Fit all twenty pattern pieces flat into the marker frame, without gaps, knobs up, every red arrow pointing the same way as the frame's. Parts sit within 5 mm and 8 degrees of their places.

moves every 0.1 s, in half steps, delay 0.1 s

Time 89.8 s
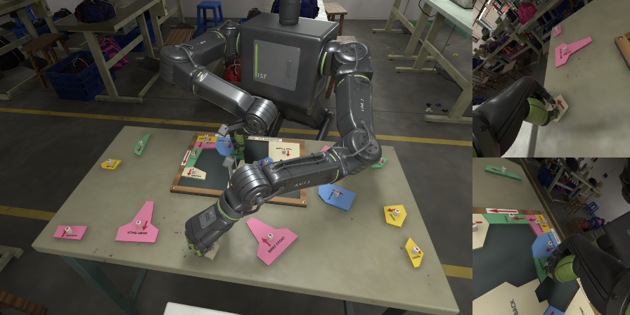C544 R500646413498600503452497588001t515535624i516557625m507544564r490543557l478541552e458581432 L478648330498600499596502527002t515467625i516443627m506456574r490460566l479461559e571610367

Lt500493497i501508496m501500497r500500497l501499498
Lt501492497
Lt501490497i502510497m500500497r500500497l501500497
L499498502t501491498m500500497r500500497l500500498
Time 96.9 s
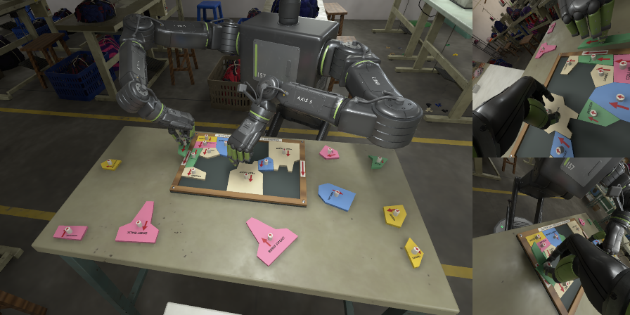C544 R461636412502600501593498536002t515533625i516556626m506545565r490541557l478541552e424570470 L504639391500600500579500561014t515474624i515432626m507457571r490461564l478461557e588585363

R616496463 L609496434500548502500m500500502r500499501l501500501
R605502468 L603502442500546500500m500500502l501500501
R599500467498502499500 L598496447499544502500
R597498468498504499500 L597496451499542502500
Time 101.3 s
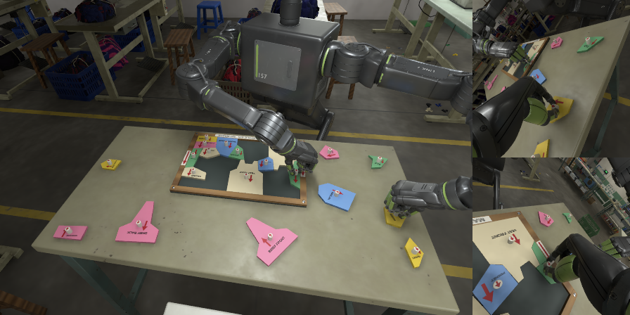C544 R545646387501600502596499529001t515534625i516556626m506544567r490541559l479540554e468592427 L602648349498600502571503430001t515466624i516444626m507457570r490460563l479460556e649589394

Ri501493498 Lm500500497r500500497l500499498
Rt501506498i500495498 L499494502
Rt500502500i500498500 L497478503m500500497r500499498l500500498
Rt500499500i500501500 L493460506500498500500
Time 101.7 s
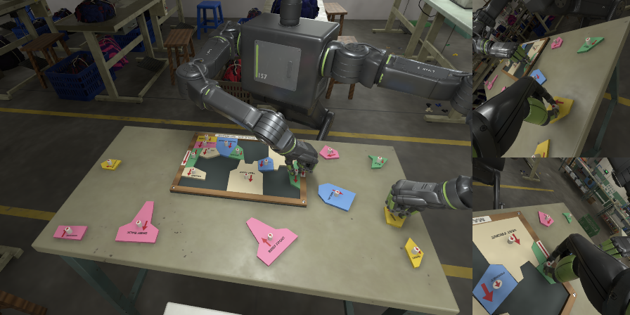C544 R545646387501600502596499529001t515534625i516556626m506544567r490541559l479540554e468592427 L602647349498600502571503430001t515466625i516444626m507456567r490460560l478459554e649589395

Rt500497500i500503500 L473448515500492500500
R499496504499500502500t500495500i500505500 L448444523500486500500m500499499r500499499l500499499
R497480503t500490499i499513499m500500502r500500502l500500502 L421460532500478500500
R490462502500502500500t500494499i499510499m500500505r500498503l500499504 L403480541502474500500
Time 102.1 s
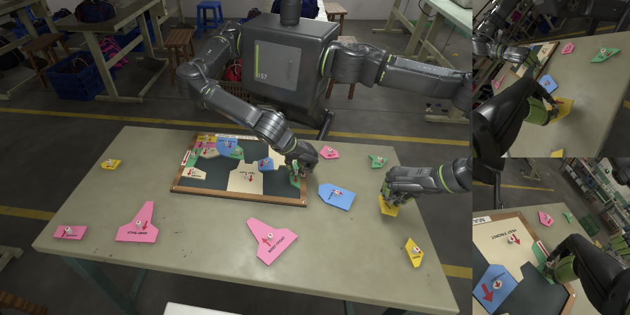C544 R545645387500600502596500530007t515529625i516560626m506544567r490541559l479540554e468591427 L594637353498600502576502435001t515466625i516444626m507456565r490459558l478459552e650589396

R465462507500512500500t500498499i499506499m500500505r500498503 L396494544502472500500
R433472511500522500500t500501500m500500505r500499503l500499503 L394498545500470500500
R401484514500530498500i500499500m500500502 L393498543500470500500
R379492518500538498500m500500502r500500502l500500502 L393498543500472502500
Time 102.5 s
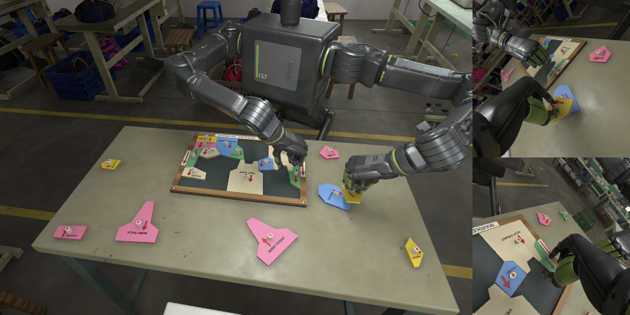C544 R535639388500600502598500518015t515525624i515568625m506543573r490540563l479539558e460587430 L572636362499600501588502453002t515466625i516444626m507455565r490458558l478458552e650588395

R367498519500542498500t500501500r500500502 L391498543500470502500e476494469
R367498519500540500500e406496585 L393498543500470500500
R367498519500542500500r500501501e452502549 L394500545500470500500e456488455
R369500518500542500500e428500592 L398502544498470500500
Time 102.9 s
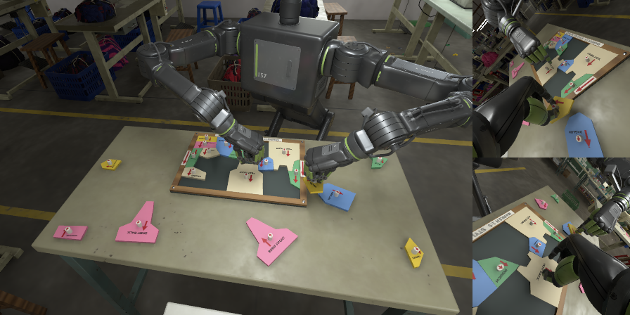C544 R506639391501600501599499488014t515526624i515567625m506543574r490540566l478539560e437584447 L548636371499600502596502473002t515466625i516444626m507455565r490458558l478458552e644588388

R367496519498542499500e435496596 L397496540498470500500
R365500521498542500500e448496591 L394500545500472500500
R367498519500542500500 L391498543499472502500
R369498518500540500500 L393500543499470502500
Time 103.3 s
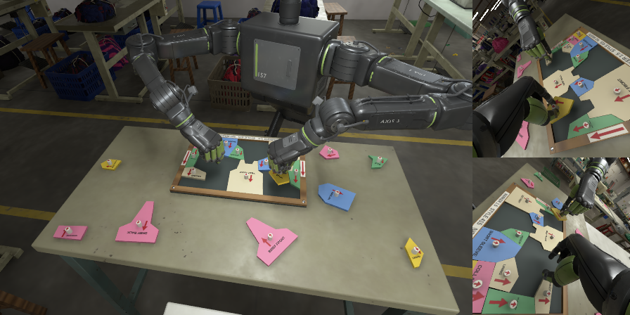C544 R477639394502600500590498457014t515526624i515567625m506543574r490540566l478539560e423584468 L526636380498600501600502494002t515466625i516444626m507455565r490458558l478458552e629585375

R369498520500540500500 L395500542500470500500
R367498519500542500500 L393498543498470500500e364488459
R367498519500542500500 L393498543498470500500e357488474
R369500518499542502500e491502554 L395500542498470500500e358492486
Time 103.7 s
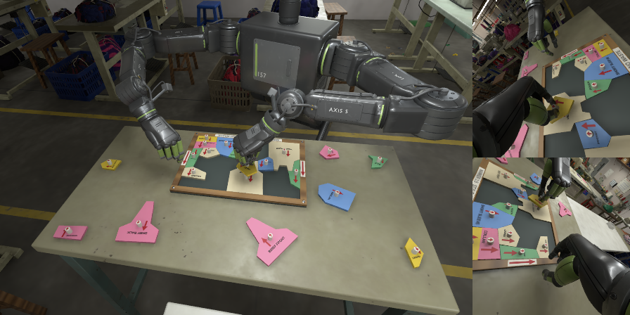C544 R448638397503600499572497431014t515526624i515567625m506543574r490540566l478539560e417584485 L503636389498600500599502516002t515466625i516444626m507455565r490458558l478458552e603582365

R369500520499542502500e495498545 L395500542498470500500e355496499
R370496518499542502500 L397496540498470500500
R370504518500542500500 L412508536500474500500
R374508517500540500500 L431516529500480500500
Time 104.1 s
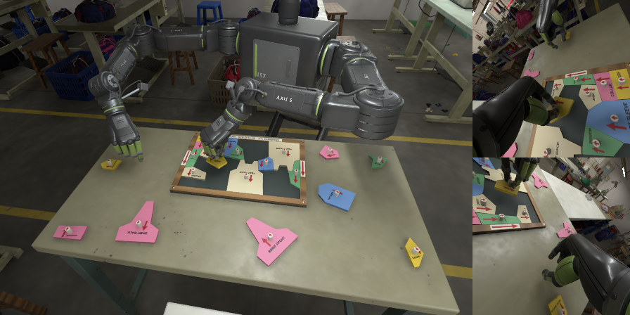C544 R419639401502600498547497412014t515526624i515567625m506543574r490540566l478539560e415585495 L480636397498600499593502537002t515466625i516444626m507455565r490458558l478458552e572581364

R390508515500534502500 L457522519499488502500
R412508511499528502500 L480524509499494502500
R446504507499520502500 L494516501
R476500504500510502500 L502504500
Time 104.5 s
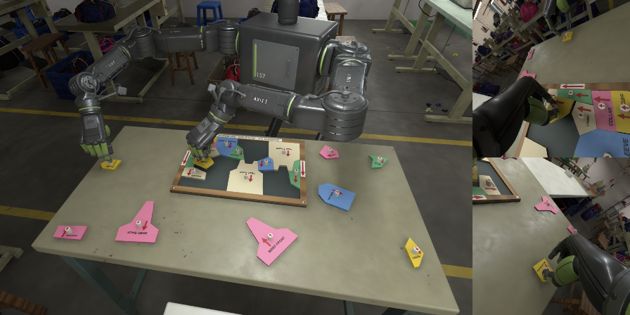C544 R396642403502600497524497403014t515526624i515567625m506543574r490540566l478539560e415586497 L471642401498600499589502545002t515466625i516444626m507455565r490458558l478458552e558584368

R492498502 L504500501
hold
hold
hold
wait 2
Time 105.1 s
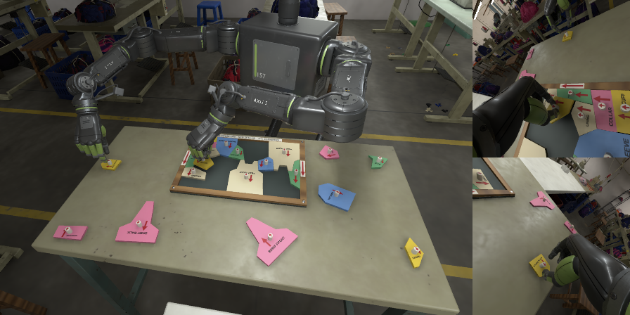C544 R394642404501600497522497402014t515526624i515567625m506543574r490540566l478539560e415587497 L471642401498600499589502545002t515466625i516444626m507455565r490458558l478458552e558585368

R506496499 L504498499500498500500
L506498499
R506496499
hold
hold
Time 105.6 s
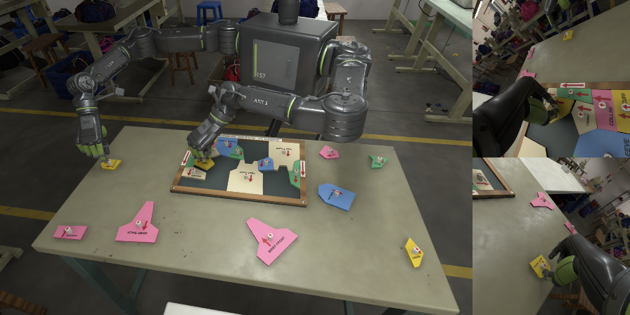C544 R395642403501600497522497403014t515526624i515567625m506543574r490540566l478539560e415587497 L472642401498600499589502545002t515466625i516444626m507455565r490458558l478458552e558585367

hold
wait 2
R502508500t500504500i500495500 L504500499497500503500
R502520500 L504502499495498505500
R502524500t500504500i500495500 L504504499
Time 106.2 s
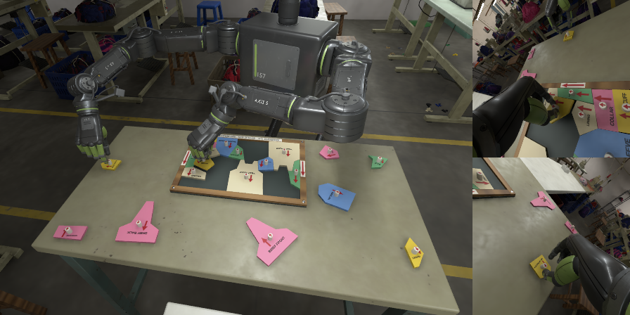C544 R395643403501600497522497402011t515528624i515565625m507543574r490540566l478539560e415587497 L472642401497600497589504546002t515466625i516444626m507455565r490458558l478458552e558585367

R502520500t500504500i500495500 L504506499499498502500
R502512500i501495500 L504508499e500500500
Rt500504500i501495500 L502510500
R504498501t500504500i501495500 L499508502
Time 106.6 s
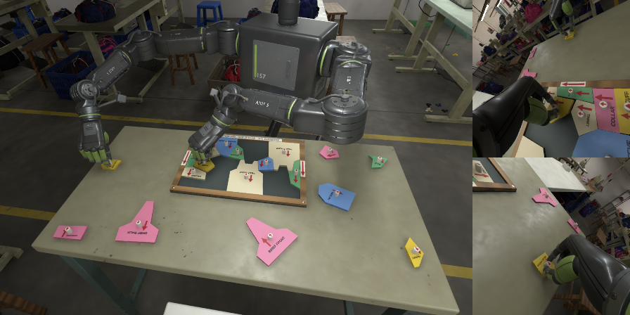C544 R394648403501600497522497402004t515532624i516559626m506543574r490540566l478539560e415589496 L472644400495600496588506547002t515466625i516444626m507455565r490458558l478458552e559586367

Rt500504500i500495500 L497508503
R502498501t500502499i500496498 L497506503
Rt501506498i501493497m500500497r500500497l501500497 L498502500
hold
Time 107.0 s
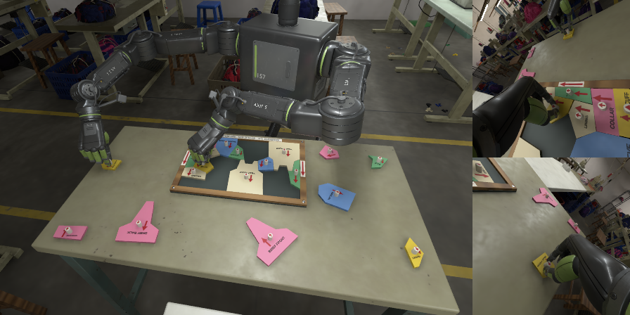C544 R395648403501600497522497403002t515533625i516557626m506543574r490540566l478539560e415589496 L471646401495600497588506547002t515466625i516444626m507455565r490458558l478458552e558587368

Rt500509498i501493498m500500497
Rt500508498m500500497r500500497l500500498
Rm500500497l500500498
R502494500m500500497r500500497l500500498 Lt501494498i501505498
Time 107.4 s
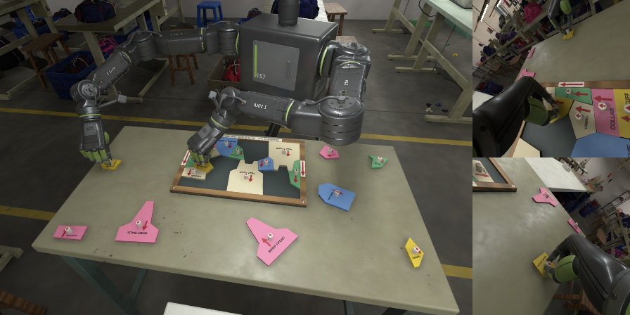C544 R395648403501600497522497402001t515534624i516557625m507544570r491540562l479539556e415590496 L471646401495600497588506547002t515466625i516444626m507455565r490458558l478458552e557587368

R504480499m500500497r499500497l500501498 Lt500498499i500502499
R508462500500498500500 L502498501500500498500t500501500i500499500
R525448500500492500500m500500497r500501498l500501498e501472504 L502498501t500503500i500497500
R541444500500484500500e501472506 L502496501502500500500t500505500i499495500
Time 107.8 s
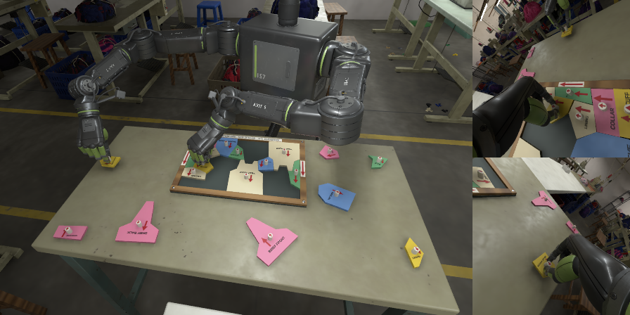C544 R396643403501600497523497403001t515534624i516557626m507544567r490540559l478540554e415588496 L471646401496600496588505547003t515468625i516443626m507455565r490458558l478458552e557587368

R562460499500474500500 L504480499t500510500i499488500m500502503r500500502l500501502
R576482498500468500500t501507498m500501499r499501499l500501499 L509464496500502500500t500505500i499491500m500502504l501503503
R582492496500466500500 L531464484500504500500t500502500m500500503r500501506l500501503
R583496496500466500500 L560474469500508500500m500500502e573480478
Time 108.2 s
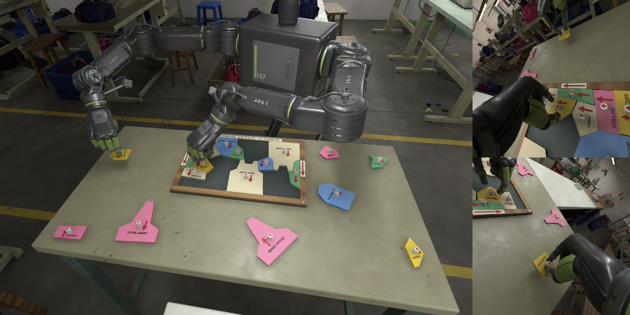C544 R409636403501600497542497409001t515534624i516557626m507544565r490541557l478541552e415584497 L472642400496600497589505546015t515475625i515433626m507457568r490459560l479461554e558585368

R585498495500466500500 L588484449500512500500t500499500m500500502r500501505l500500502e609484475
R585496495500466500500 L610492436500516500500e641494479
R583498496500466500500 L619498433502518500500m499500502l500500502e661504491
R582496496500466500500 L618496434502518500500m499500502l500500502e655502509
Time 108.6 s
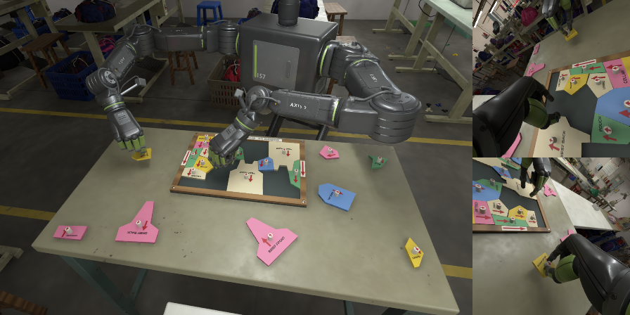C544 R427636402501600498564497423001t515534624i516557626m507545564r490542557l478541552e415584495 L492639388496600497593505537014t515474625i515432626m507457570r490460565l478461557e581582363

R580500499500466500500e503506472 L616498434502516500500m500500502e653498526
R582498496500466500500 L616498434500516500500m500500502
R582500498502468500500 L616498436500518500500i500501500m500500502l501500501
R582494496500466498500 L615496432500518500500
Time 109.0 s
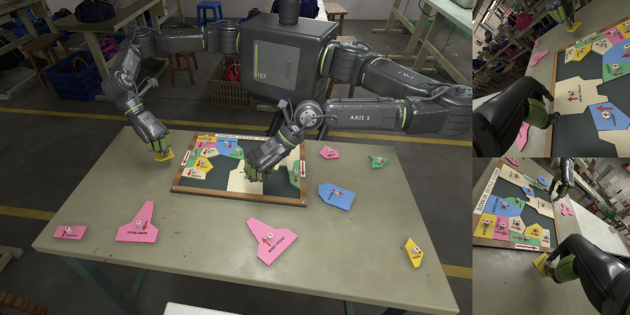C544 R445636401502600498582498442001t515534624i516557626m507545564r490542557l478541552e416585489 L517639374496600498597504525014t515474625i515432626m506457572r490460566l478461558e615583368

R582498498500466498500 L617498432502518500500m500499502
R580500497500466500500 L616498434500518498500
R580498497500466500500 L616498434500518498500
R580498499500466500500 L616498434500518500500
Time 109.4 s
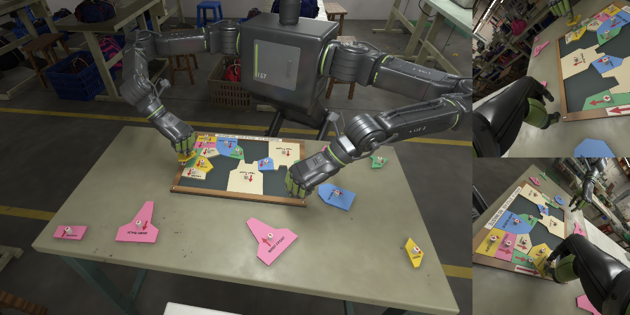C544 R462636401502600499594498465001t515534624i516557626m507545564r490542557l478541552e418585481 L542639358496600499599504512014t515474625i515433626m506457574r490460566l479461559e638586382

R580498499500468500500 L612498435500518500500
R580498499500466498500 L614498435500518498500
R580498497500466498500 L614498435500518498500
R576500498500468500500 L614498437498518499500
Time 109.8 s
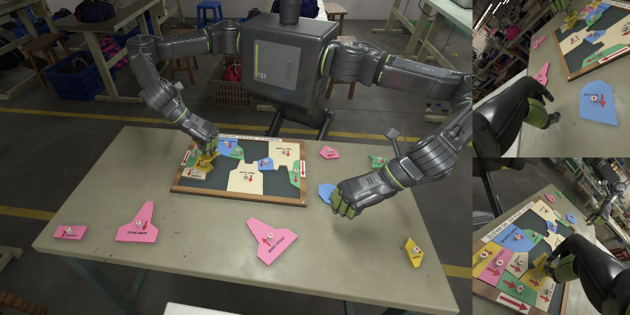C544 R480636400503600499599497490001t515534624i516557626m507545564r490542557l478541552e422585469 L568639344496600500600504500014t515474625i515433626m506457574r490460566l479461559e647588392

R568508500500472500500 L614502437498520499500
R556516501500476500500 L610506438500518498500
R535524502500484500500 L596510445500516498500
R517526502 L575510455498512499500
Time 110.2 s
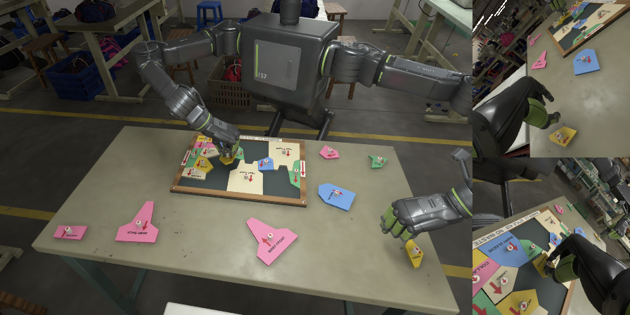C544 R494639400502600500599498510001t515534624i516557626m507545564r490542557l478541552e428587458 L592640329496600501599504487014t515474625i515433626m506457574r490460566l479461559e647588392

R505518503500498498500e501508496 L549506471498508499500e480494478
L524502488499504496500
R499500502 L508498498
hold
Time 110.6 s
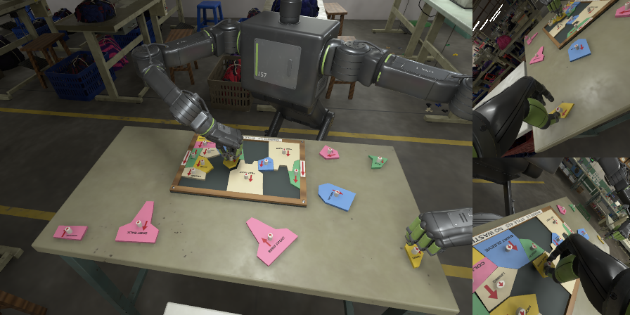C544 R495642400503600500599497512001t515534624i516557626m507545564r490542557l478541552e429589456 L602642324497600501598503482014t515474625i515433626m506457574r490460566l479461559e644588388

hold
hold
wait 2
R497498503 L497496503
R495498503
